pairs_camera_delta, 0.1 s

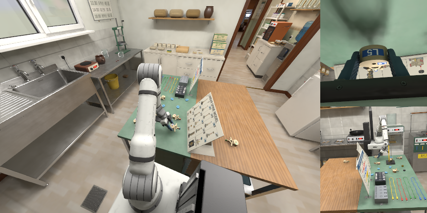R 99 167 885, 56 71 42, 29 -65 70, 50. Base. Head -68 43. Camera 777, 0 -74 -68

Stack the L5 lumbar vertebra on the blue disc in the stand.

position x=-11 y=-48 z=-24 rotation rx=-0.1 ry=+0.0 rz=+0.0 grip=-10
